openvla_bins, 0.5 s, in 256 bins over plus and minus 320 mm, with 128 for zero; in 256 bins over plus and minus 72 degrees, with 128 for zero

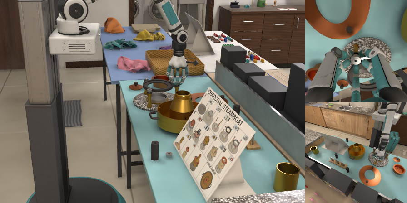R 136 -112 2109, -2 92 39, -97 8 -24, 33, tips 0 -24 147, 23 -7 147, 14 20 147, -14 20 146, -23 -8 147. Base. Camera 847, 2 -92 -39

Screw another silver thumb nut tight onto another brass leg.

128 129 128 127 157 140 14 128 129 128 127 128 128 127 127 128 128 127 128 129 128 128 128 128 128
